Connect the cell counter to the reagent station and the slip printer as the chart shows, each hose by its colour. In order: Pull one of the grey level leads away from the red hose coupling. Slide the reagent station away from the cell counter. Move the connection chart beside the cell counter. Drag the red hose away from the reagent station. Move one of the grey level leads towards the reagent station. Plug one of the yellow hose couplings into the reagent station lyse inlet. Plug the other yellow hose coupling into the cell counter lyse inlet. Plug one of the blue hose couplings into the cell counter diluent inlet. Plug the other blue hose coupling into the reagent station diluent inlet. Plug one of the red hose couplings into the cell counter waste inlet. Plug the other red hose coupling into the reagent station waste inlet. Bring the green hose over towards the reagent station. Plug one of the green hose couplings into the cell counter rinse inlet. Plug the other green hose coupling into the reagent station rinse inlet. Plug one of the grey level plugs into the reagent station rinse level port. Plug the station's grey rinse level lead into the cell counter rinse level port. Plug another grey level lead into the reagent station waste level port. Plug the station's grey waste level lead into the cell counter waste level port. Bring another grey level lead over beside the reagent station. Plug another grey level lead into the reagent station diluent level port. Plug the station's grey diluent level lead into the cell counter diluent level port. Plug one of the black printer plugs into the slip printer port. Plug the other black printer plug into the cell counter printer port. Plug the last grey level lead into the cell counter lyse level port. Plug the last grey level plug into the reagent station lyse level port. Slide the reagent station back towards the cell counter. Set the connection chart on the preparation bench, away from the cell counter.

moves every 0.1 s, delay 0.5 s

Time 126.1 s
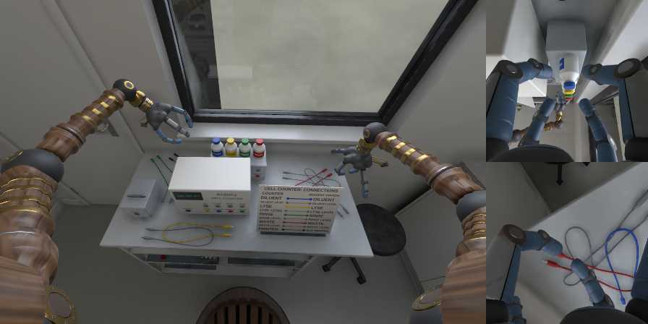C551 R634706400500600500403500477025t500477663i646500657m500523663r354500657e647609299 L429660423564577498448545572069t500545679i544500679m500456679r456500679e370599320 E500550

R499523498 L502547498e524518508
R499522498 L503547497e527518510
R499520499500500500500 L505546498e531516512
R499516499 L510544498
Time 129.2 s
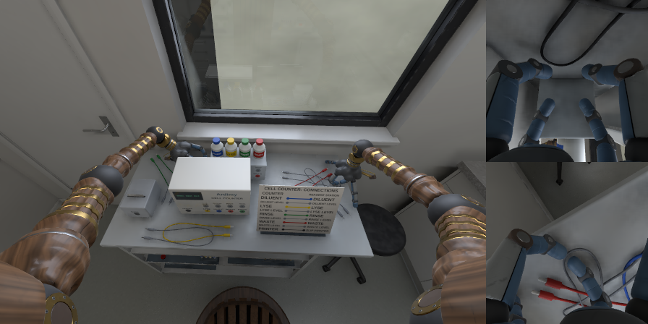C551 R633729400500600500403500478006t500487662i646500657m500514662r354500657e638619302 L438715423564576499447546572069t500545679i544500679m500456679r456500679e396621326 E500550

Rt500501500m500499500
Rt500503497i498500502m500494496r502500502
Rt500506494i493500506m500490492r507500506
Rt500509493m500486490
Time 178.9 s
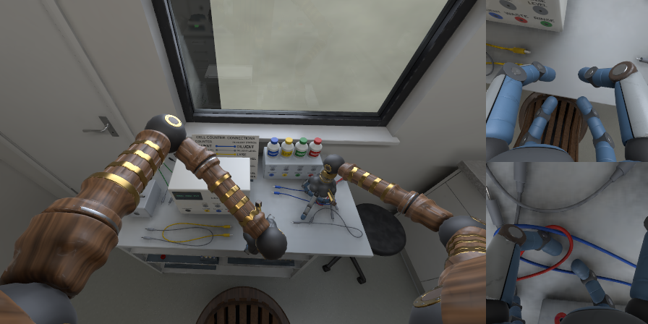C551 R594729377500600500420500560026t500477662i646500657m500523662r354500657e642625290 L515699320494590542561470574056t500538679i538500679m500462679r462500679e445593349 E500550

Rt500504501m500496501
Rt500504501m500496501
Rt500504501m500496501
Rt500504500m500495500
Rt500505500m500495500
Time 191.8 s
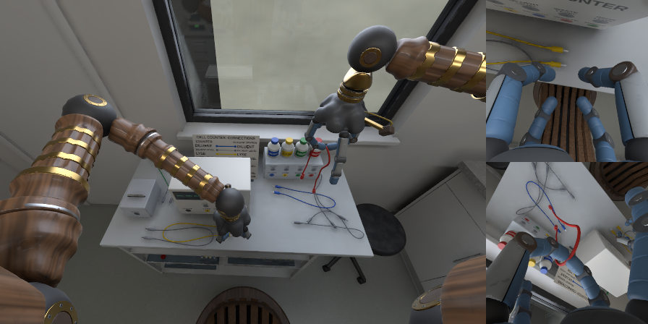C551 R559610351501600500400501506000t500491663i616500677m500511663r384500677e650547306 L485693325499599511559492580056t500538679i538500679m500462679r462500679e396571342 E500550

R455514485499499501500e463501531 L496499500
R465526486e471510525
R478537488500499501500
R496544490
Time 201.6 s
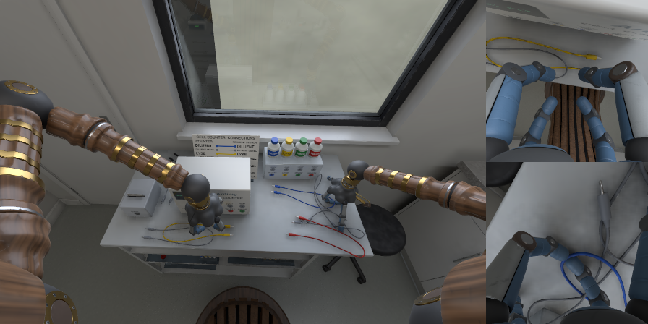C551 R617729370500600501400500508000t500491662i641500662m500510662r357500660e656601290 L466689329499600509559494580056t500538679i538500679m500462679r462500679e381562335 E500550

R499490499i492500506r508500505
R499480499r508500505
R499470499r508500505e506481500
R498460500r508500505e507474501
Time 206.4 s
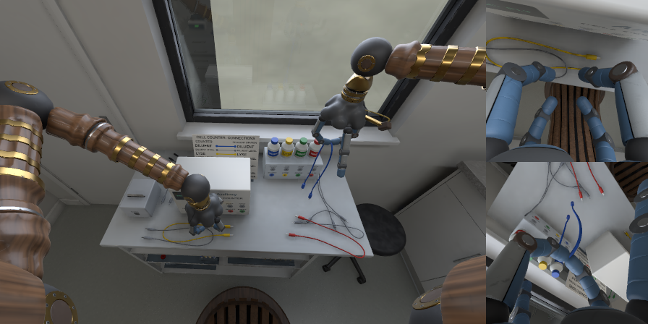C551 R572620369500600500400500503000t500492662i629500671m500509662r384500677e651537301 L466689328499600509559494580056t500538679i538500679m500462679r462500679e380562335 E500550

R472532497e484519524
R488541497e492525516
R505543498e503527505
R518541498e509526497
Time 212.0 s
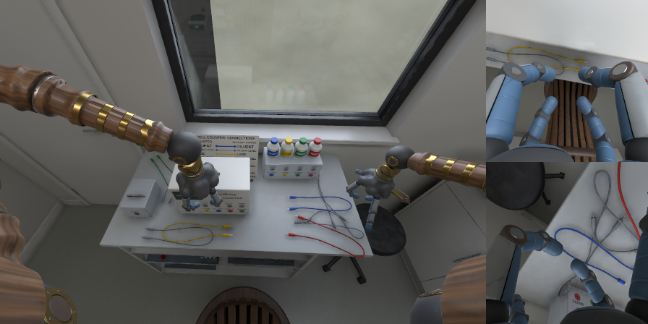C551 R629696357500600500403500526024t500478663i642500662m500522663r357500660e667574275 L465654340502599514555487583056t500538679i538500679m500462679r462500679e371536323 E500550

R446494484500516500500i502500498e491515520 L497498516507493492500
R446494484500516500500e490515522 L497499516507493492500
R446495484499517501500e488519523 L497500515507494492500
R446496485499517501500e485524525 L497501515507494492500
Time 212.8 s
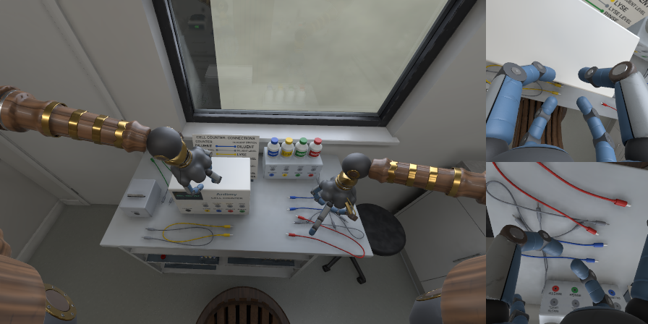C551 R583690343500600500427500568024t500478663i646500657m500522663r357500660e663583286 L464650357518592535532461586056t500538679i538500679m500462679r462500679e357545312 E500550

R446499486500517500500e468532531 L498503516506494491500
R446500486500516501500e464533530 L498504517506494491500
R447501487500516501500e461533528 L498506517506495491500
R447502488500515500500e457533527 L498510516505495491500
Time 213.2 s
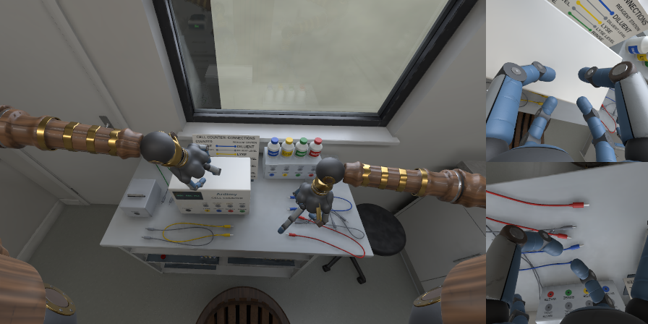C551 R560689337500600500447500585024t500478663i646500657m500522663r357500660e654595298 L463651365525586545518450585056t500538679i538500679m500462679r462500679e351556307 E500550

R447503489500515500500e453531526 L499512515505495491500
R447506490500514500500e451530523 L499512512504496493500
R447508491500513501500e450530519 L499509507503498496500
R447510491500513501500e449528516 L500504503502499498500
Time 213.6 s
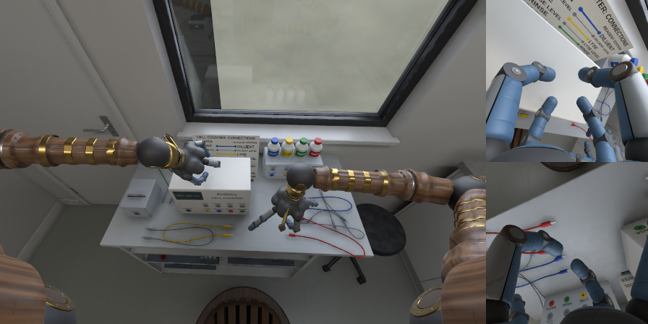C551 R537688331500600500470500595024t500478663i646500657m500522663r357500660e638609311 L463652373532578554504442582056t500538679i538500679m500462679r462500679e346570300 E500550

R448511492501512501500e448525513
R449513492501511501500e449523509 L502499499
R453515493501509501500e453520505
R469518496501506501500e470515500
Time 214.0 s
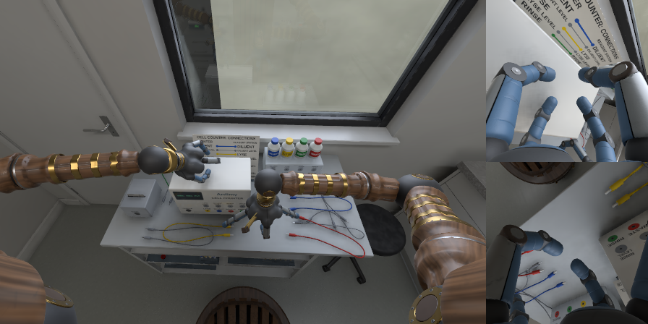C551 R513691327501600500492501600024t500478663i646500657m500522663r357500660e617623321 L463658379536572560493438578056t500538679i538500679m500462679r462500679e345583295 E500550

R486519498501503501500e488510497
R497512499
hold
hold
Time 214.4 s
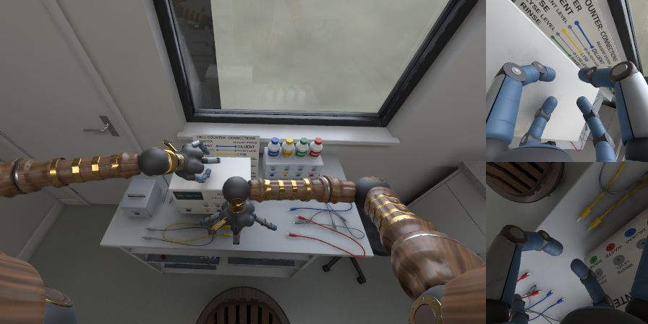C551 R491697324501600500509500600024t500478663i646500657m500522663r357500660e594633325 L463658379536571560492438578056t500538679i538500679m500462679r462500679e345585294 E500550

hold
hold
hold
R502500499 L502498499
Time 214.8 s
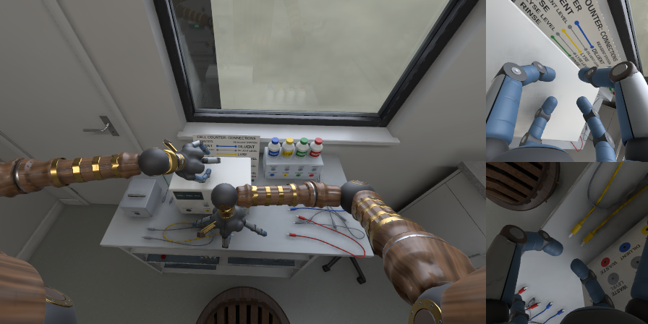C551 R487702323500600500512500599024t500478663i646500657m500522663r357500660e591636324 L463658379536571560493438578056t500538679i538500679m500462679r462500679e345585294 E500550

R503500499
hold
hold
hold
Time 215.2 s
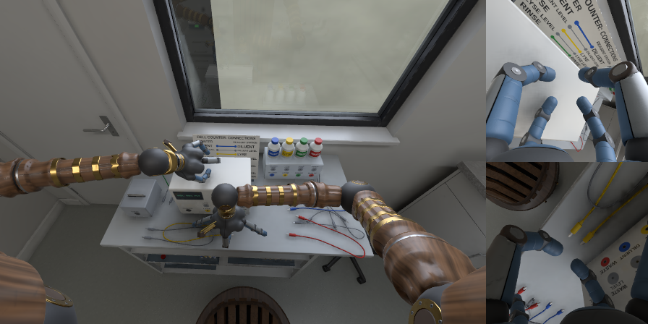C551 R487702323500600500512500599024t500478663i646500657m500522663r357500660e591636324 L463658379536571560492438578056t500538679i538500679m500462679r462500679e345585294 E500550

R501508502
R502518504
R503528506
R503534508e500506494 L502499499
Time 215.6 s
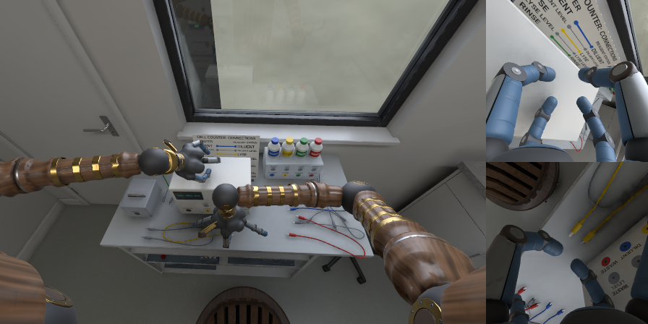C551 R487703323500600500512500599024t500478663i646500657m500522663r357500660e591636324 L463658379536571560493438578056t500538679i538500679m500462679r462500679e345585294 E500550

R502537506e499507494
R501536504e498508493
R501528501e498508494
R501519499e499506495
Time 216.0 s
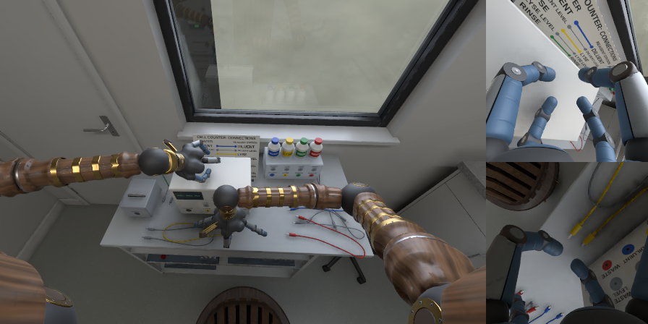C551 R488710325500600500512500599024t500478663i646500657m500522663r357500660e592638322 L463658379536571560493438578056t500538679i538500679m500462679r462500679e345585294 E500550

R501509499e500503497
hold
Rm501500501
hold
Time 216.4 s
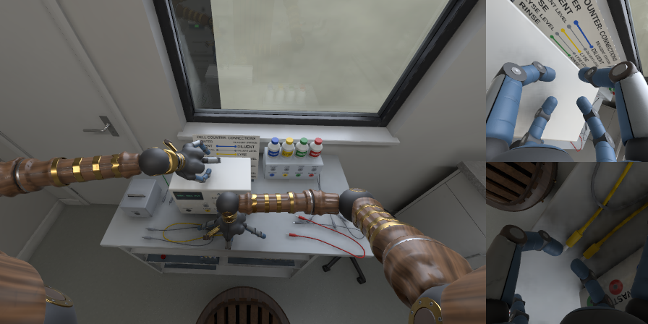C551 R488725328500600500512500599024t500478663i646500657m500522663r357500660e591641319 L463658379536571560493438578056t500538679i538500679m500462679r462500679e345585294 E500550

R501500499t500503500m500498501r497500497
Rt500505500m500495500
hold
Rt500505500m500495500
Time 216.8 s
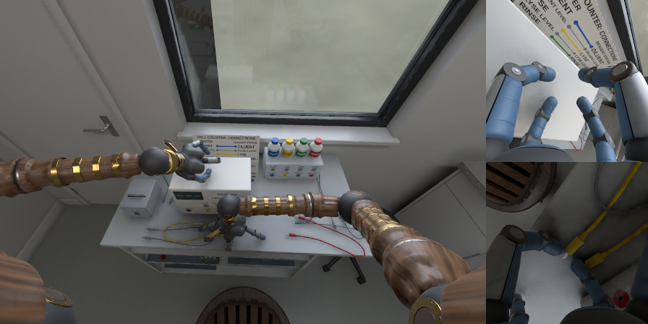C551 R488728328500600500512500599024t500478663i646500657m500522662r357500660e591642319 L463658379536571560493438578056t500538679i538500679m500462679r462500679e345585295 E500550

Rt500505500m500495500
Rt500505500m500495500
Rt500505500m500495500
Rt500505500m500495500
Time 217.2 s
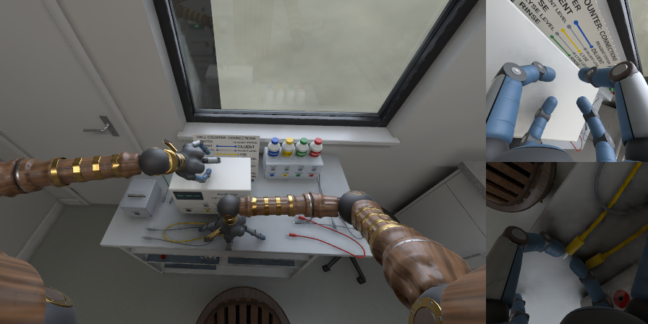C551 R488728328500600500512500599016t500482663i646500657m500518663r358500661e591642319 L463658379536571560493438578056t500538679i538500679m500462679r462500679e345585294 E500550

Rt500505500m500495500
Rt500501499i499500501m500497498r497500497
Rt500502497i496500503m500495495r499500499
Rt500504497i495500504m500493495
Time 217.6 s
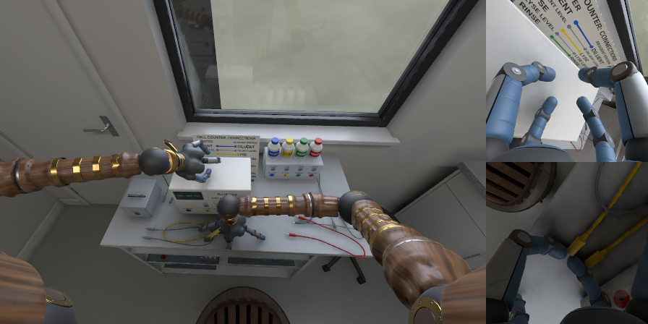C551 R488728328500600500512500599005t500488663i646500657m500513663r358500661e591642319 L463658379536571560493438578056t500538679i538500679m500462679r462500679e345585294 E500550

Ri495500504m500495497r499500499
Ri495500504r499500499
Ri495500504m500493496r500500499
R501498499t500504497i495500504m500492495r500500499
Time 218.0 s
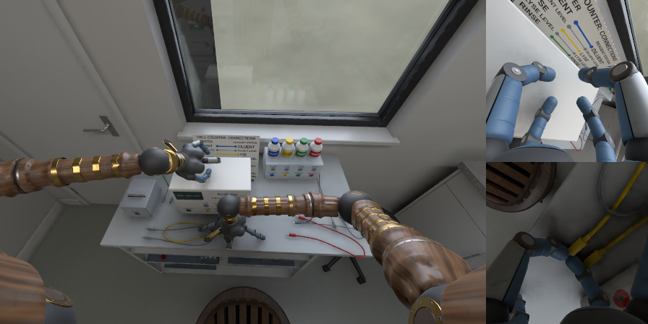C551 R488728328500600500512500599000t500490663i645500658m500510662r358500662e591642319 L463658379536571560493438578056t500538679i538500679m500462679r462500679e345585295 E500550

R501496499t500505496i496500503r499500499
R501491499t500506496i496500503m500491494r498500498
R501486499t500506495i494500504m500490493r498500499
R501482499t500507495i492500505m500490492r501500500
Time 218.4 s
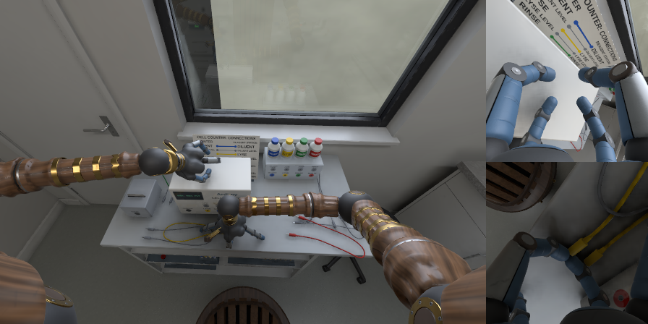C551 R488728328500600500512500599000t500491663i639500663m500510663r361500664e591642319 L463658379536571560493438578056t500538679i538500679m500462679r462500679e345585295 E500550

R501480499t500507494i492500505m500489491r502500501e501493506
R501487499i492500505r504500503e500494505
R500495499i492500505r508500505
Ri491500505r508500505
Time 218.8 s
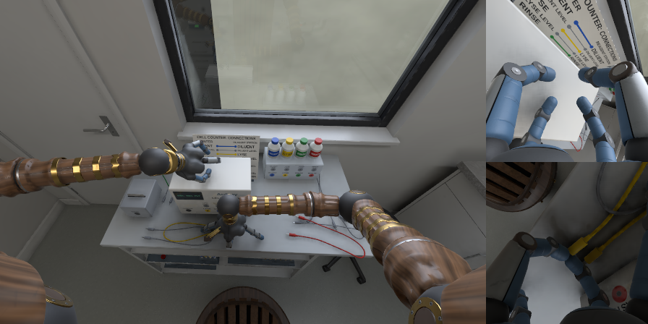C551 R488724328500600500512500599000t500491663i634500667m500509663r365500667e591641319 L463658379536571560493438578056t500538679i538500679m500462679r462500679e345585294 E500550

Rr504500503
Rr505500503
Ri497500501r504500502
Ri497500501r499500499
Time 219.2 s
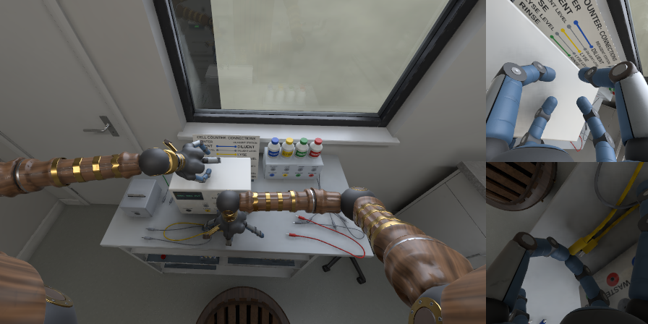C551 R488719328500600500512500599000t500491663i624500673m500509663r368500669e592639321 L463658379536571560493438578056t500538679i538500679m500462679r462500679e345585294 E500550

hold
hold
hold
R514499499t500509493m500487490
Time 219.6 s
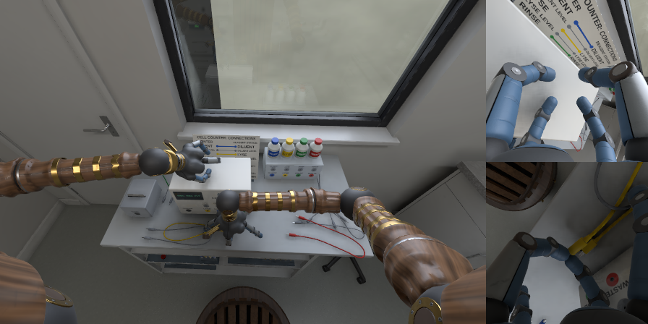C551 R488719328500600500512500599000t500491663i618500676m500509663r378500675e592639321 L463658379536571560493438578056t500538679i538500679m500462679r462500679e345585294 E500550

R529498498
R543497498m500486489e540491490
R551495498e547486488
R552485499t500510492m500485488e547482487
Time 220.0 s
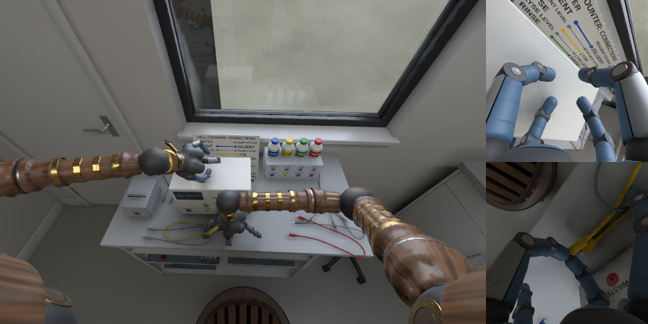C551 R488719328500600500512500599000t500491663i616500677m500509663r376500674e592639321 L463658379536571560493438578056t500538679i538500679m500462679r462500679e345585294 E500550

R547474500t500512490m500482485e543478490
R536462501t500513488m500480482e534475496
R526453503t500515487m500477480e525475501
R518447504t500516485m500475477e516476506
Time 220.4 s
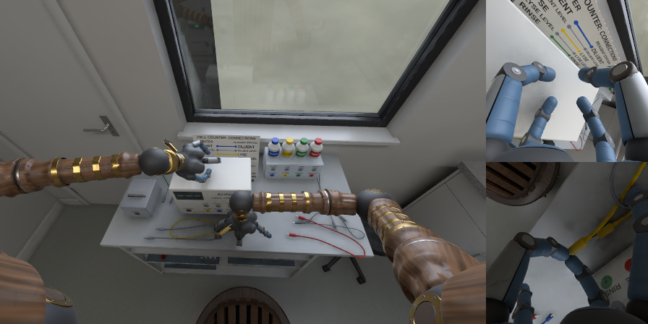C551 R505718327500600501512499599000t500491663i616500677m500509663r376500674e608636316 L463658379537571560493438578056t500538679i538500679m500462679r462500679e345585294 E500550

R513445504t500517485r494500496e511476509
R511445506t500517484i501500500m500474475e508476510
R512447509499500500500t500518484e510475508
R515454511499496505500t500518483m500473474
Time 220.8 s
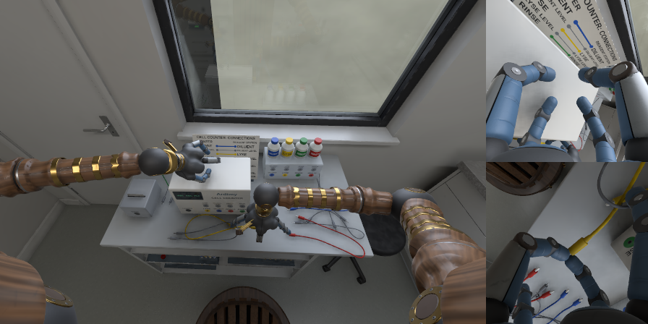C551 R521702328499600501512499599000t500492663i616500677m500509663r376500674e624625313 L463658379536571560493438578056t500538679i538500679m500462679r462500679e345585294 E500550

R518462512500491510500
R520471512501489512500
R521479513502488514500
R521485514503488515500i499500500m500472473r496500497
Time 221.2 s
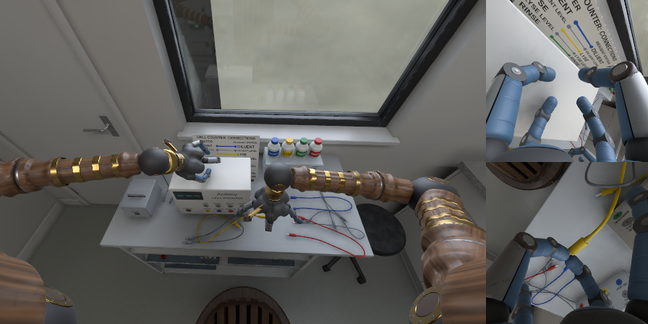C551 R527679331499600500512500599000t500492663i617500677m500510663r375500674e630615316 L463658379536571560493438578056t500538679i538500679m500462679r462500679e345585294 E500550

R522490514503488514500
R521494514504488514500
R520497513505488514500e517507460
R520499512506489514500
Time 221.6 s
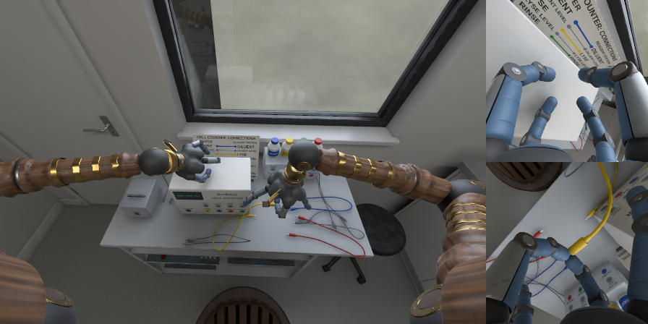C551 R534666337482598500496499600000t500492663i617500677m500510663r375500673e644610303 L463658379536571560493438578056t500538679i538500679m500462679r462500679e345585294 E500550

R520500512506489514500 L502498498
R520501512507489514500 L510493494
R520501512507490514500 L520487489
R519502512508490514500 L533485483
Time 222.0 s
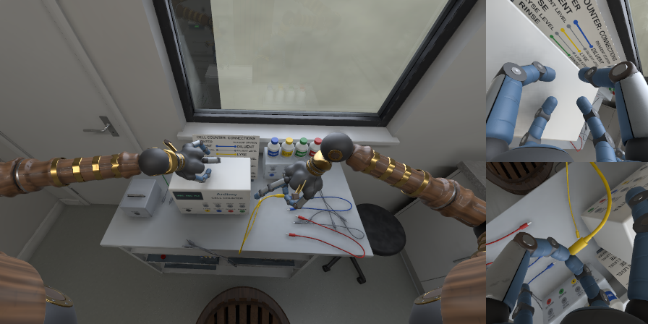C551 R542663344461592500478491597000t500492663i616500677m500510663r377500675e654612284 L463658379536571560493438578056t500538679i538500679m500462679r462500679e344585294 E500550

R519503512509490514500 L544486479
R519504512509491514500 L549490477
R518504512509491514500 L550494476
R517506511510492514500 L549497475
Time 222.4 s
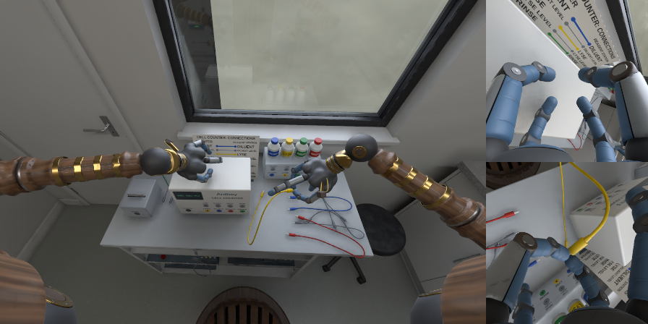C551 R550663350442582501467476591000t500492663i616500677m500510663r377500675e657618269 L467655377537571560493438578056t500538679i538500679m500462679r462500679e346585297 E500550

R516509510510492514500 L549499475501499499500
R512513509511493513500 L549501474502498495500e546538525
R506518508511494513500 L548503474504496492500
R499521505512494514500e477526500 L547508475505495489500
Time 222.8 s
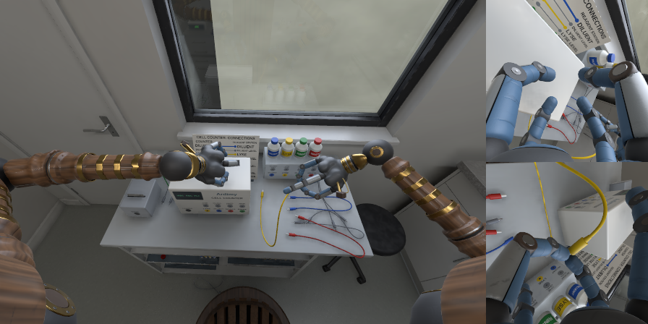C551 R558664355426567501461456581000t500492663i616500677m500509663r377500675e653628260 L487650368536571560493438578056t500538679i538500679m500462679r462500679e359592313 E500550

R493522503512495514500 L546514476506495487500
R489523502512496513500 L542522477507495486500
R486523501512496513500 L538530479507495485500
R483523500512496513500 L530540483506495485500
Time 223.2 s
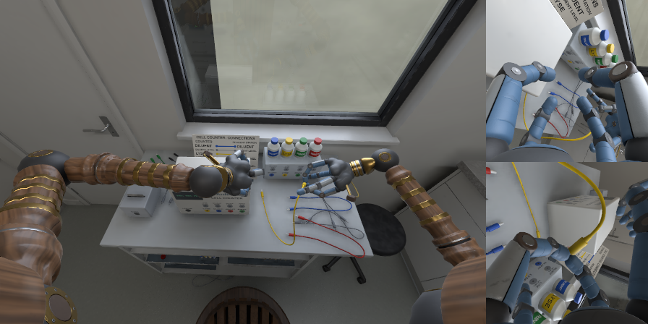C551 R563669360413549501465436568000t500492663i616500677m500510663r377500675e645639256 L509651358538567563486436576056t500538679i538500679m500462679r462500679e379607324 E500550

R481525499512497513500 L522548487506496485500
R479528500512498512500e471520507 L516552490505497487500
R477530500511499511500e473516510 L512551491504498489500
R479527499506500506500 L507542494503499493500
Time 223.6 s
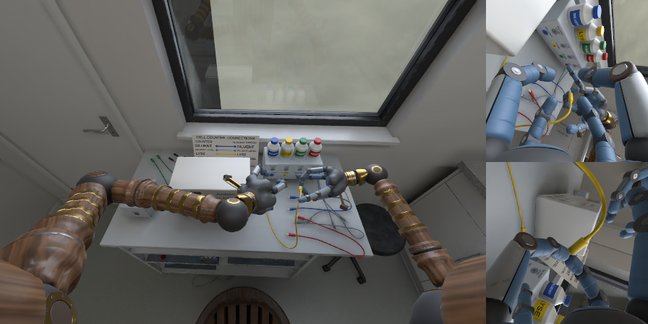C551 R559679361404529502476418552000t500492663i616500677m500510663r377500675e632651256 L529660349545553572467435568056t500538679i538500679m500462679r462500679e396631321 E500550

R483521499502500501500 L501530498501500497500
R490511499 L498516499500500499500
L498505500
R499499499t500515486i498500501m500476478r495500497
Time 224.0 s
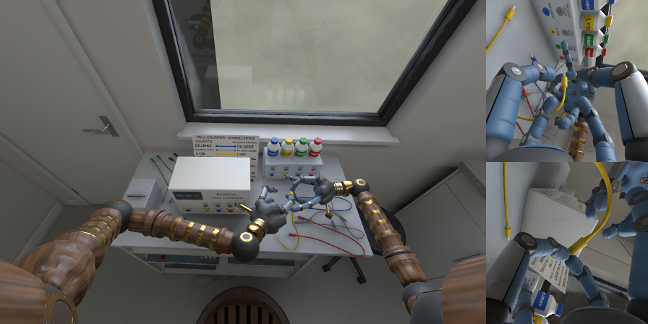C551 R550691362400509501492407536000t500492663i616500677m500510663r377500675e619661259 L538680345549538578451438561056t500538679i538500679m500462679r462500679e401647308 E500550

Rt500512490i494500502m500481484r497500498
Rt500509493i495500502m500486489
Ri498500501r497500498
R498499499i502500499r495500497 L498499499
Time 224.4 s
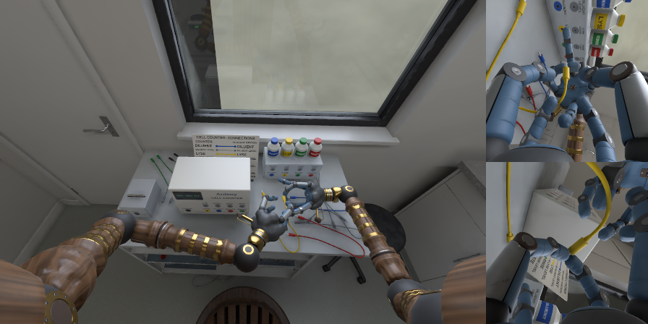C551 R546697362400508501493406534000t500492663i616500677m500510663r377500675e615663260 L539689344550535579448439560056t500538679i538500679m500462678r462500679e402650304 E500550

R497498499
L498500499
hold
Rt500509492i502500500r498500499
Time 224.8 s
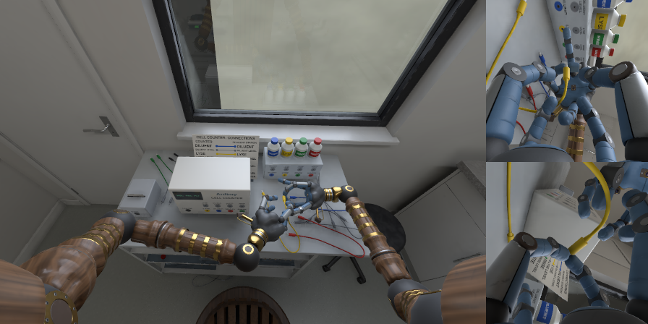C551 R546697362400508501493406534000t500491663i612500679m500510663r378500675e615663260 L539689344550536579449439560056t500538679i538500679m500462678r462500679e402650305 E500550

L499499499
L503501503t500494500i495500500m500505500r505500500
L510504511t500489500i489500500m500510500r511500500
L514507517501499500500t500496498i495500498m500505498r506500498
